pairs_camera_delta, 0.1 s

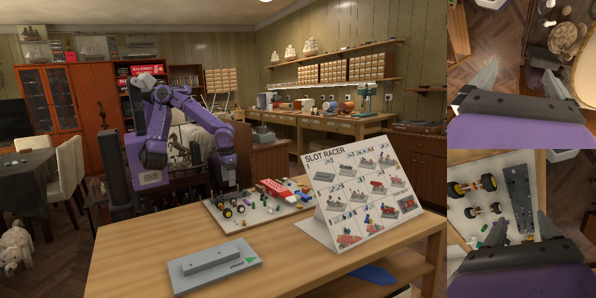R 23 140 1072, 9 97 24, -37 -19 91, 64. L -254 -211 1783, 9 97 24, -39 -19 90, 94. Base. Camera 492, -9 -97 -24

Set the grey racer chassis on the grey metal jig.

R: position x=-1 y=+3 z=+1 | L: position x=+0 y=+0 z=+0 | base forward=+0 left=+0 turn_left=+0.0
